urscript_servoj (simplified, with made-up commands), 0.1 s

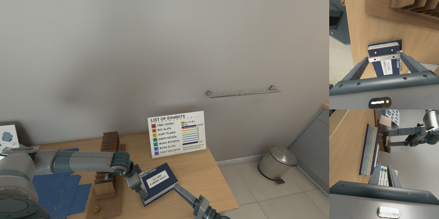R joints 45 28 -114 89 -110 -38 -114, 455 85 102, 34 94 -5, 2 5 100, 24. L joints 29 61 -67 129 43 -70 26, 407 272 107, 18 -15 -97, 65 76 0, 119. Torso joints 911. Base. Camera 137 32 852, 75 29 -59, 36 -93 0
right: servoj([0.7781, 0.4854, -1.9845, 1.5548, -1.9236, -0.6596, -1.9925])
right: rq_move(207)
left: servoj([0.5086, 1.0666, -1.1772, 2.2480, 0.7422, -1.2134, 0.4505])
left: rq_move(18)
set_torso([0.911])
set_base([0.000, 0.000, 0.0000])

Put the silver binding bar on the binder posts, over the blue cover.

right: servoj([0.7783, 0.4851, -1.9852, 1.5538, -1.9246, -0.6608, -1.9910])
left: servoj([0.4978, 1.0602, -1.1810, 2.2308, 0.7291, -1.1985, 0.4446])
left: rq_move(30)
set_base([0.000, 0.000, -0.0004])
